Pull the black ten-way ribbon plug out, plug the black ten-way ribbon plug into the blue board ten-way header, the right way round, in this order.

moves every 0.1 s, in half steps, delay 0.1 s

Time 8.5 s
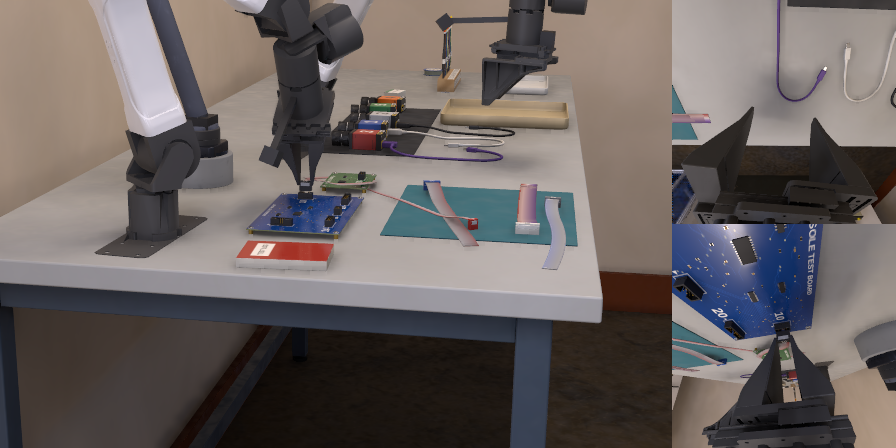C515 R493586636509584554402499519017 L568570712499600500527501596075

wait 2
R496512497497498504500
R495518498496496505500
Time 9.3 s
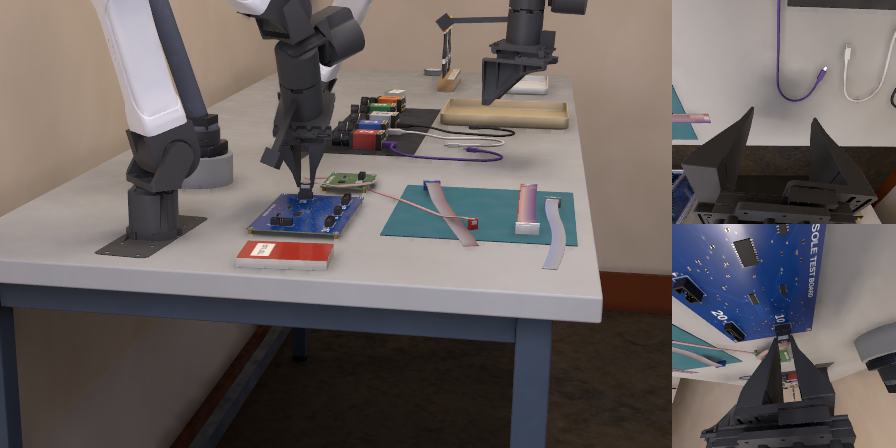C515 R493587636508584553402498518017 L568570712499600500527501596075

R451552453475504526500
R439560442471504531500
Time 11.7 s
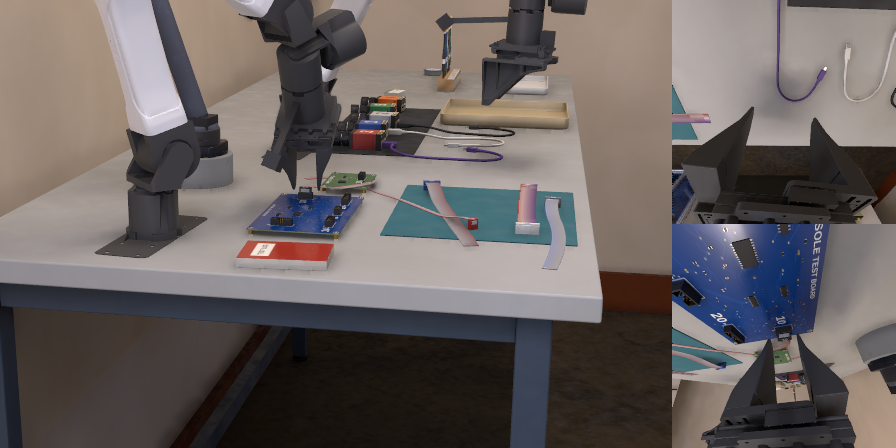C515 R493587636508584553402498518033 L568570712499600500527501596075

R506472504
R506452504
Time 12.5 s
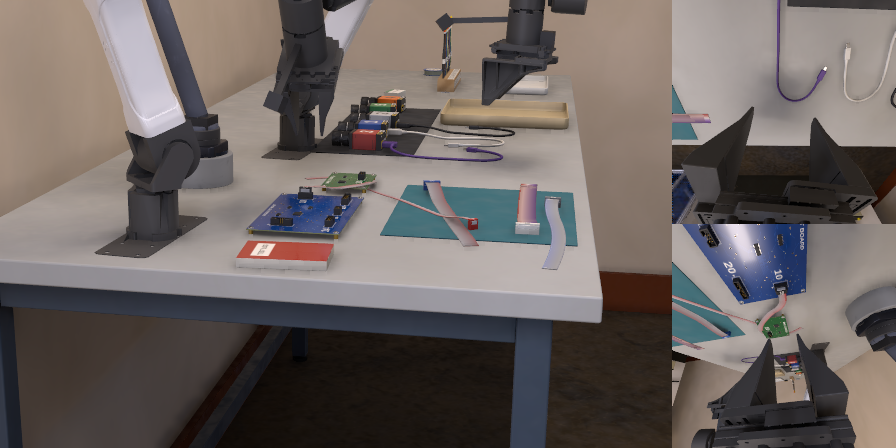C515 R494567636509584554402499518033 L568570712499600500527501596075

hold
hold
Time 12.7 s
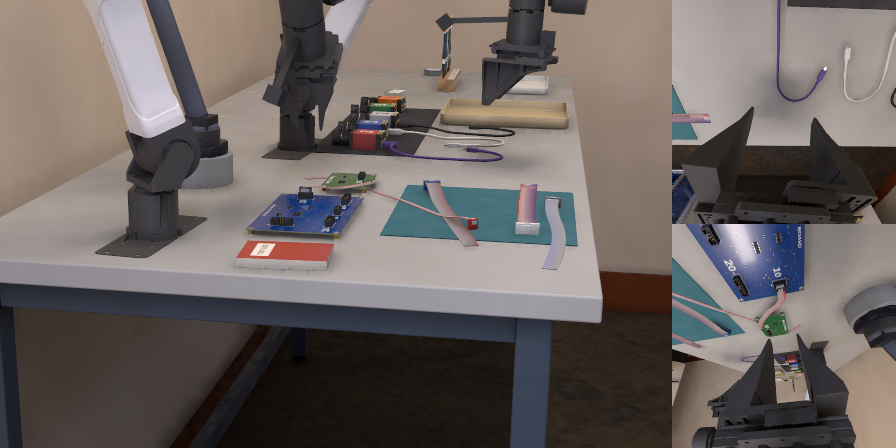C515 R494566636509584554402498518033 L568570712499600500527501596075

R501490502
hold
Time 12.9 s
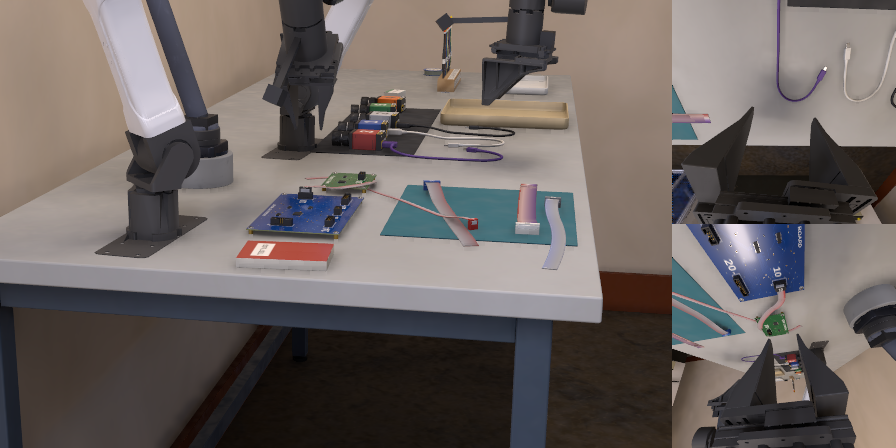C515 R494566636509584554402498518033 L568570712499600500527501596075

hold
hold
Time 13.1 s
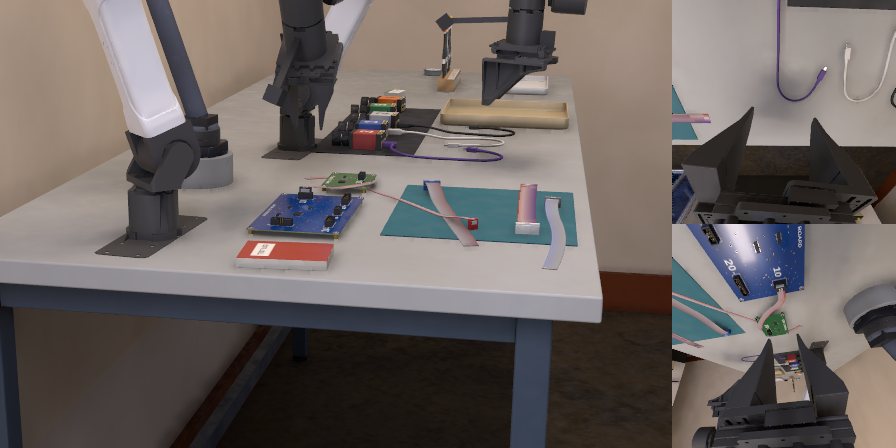C515 R494566636509584554402498518033 L568570712499600500527501596075

hold
hold
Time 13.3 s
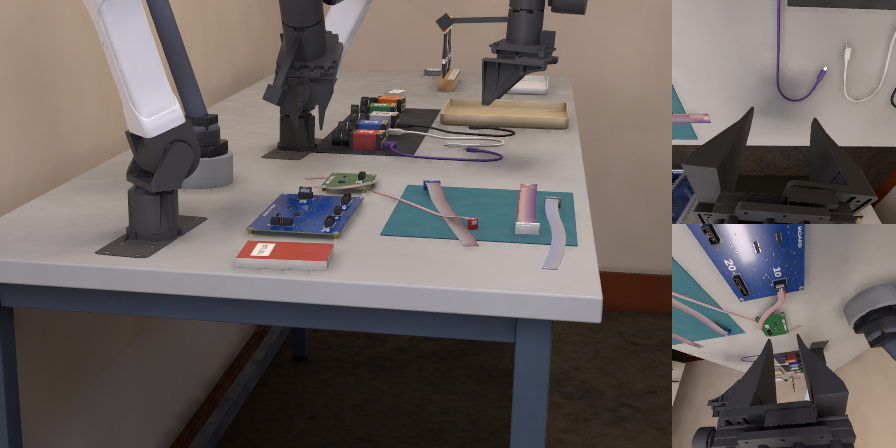C515 R494566636509584554402498518033 L568570712499600500527501596075

hold
hold
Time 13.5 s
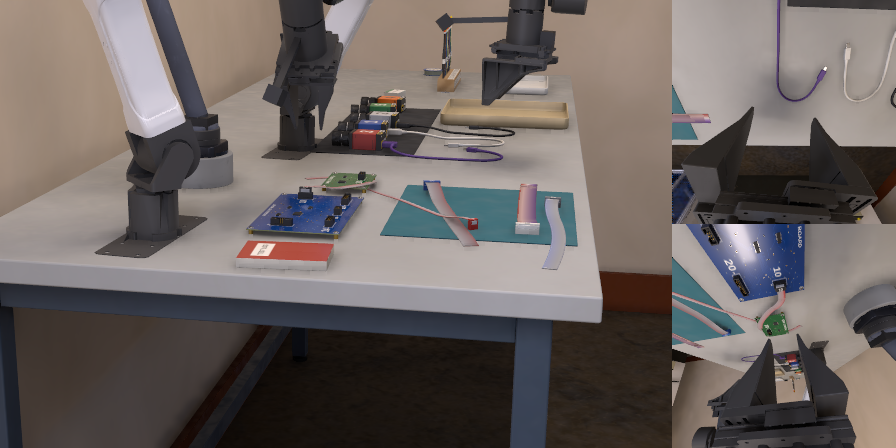C515 R494566636509584554402498518033 L568570712499600500527501596075

done
